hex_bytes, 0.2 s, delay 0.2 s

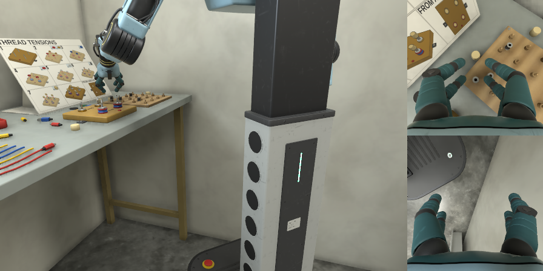R 356 548 1037, -8 98 20, 1 -20 98, 112, tips 19 -66 131, 19 66 131, -19 66 131, -19 -66 131. L -398 164 1168, -23 77 60, 93 0 36, 33, tips 19 24 131, 19 -24 131, -19 -25 131, -19 25 131. Base. Camera 1076, 0 31 95, 100 1 0

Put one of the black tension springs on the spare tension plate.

8008008008008008000008008008008008008008008008008008008007C8806846800800800C6E8007C280180084180180083480A8007C3803800800800
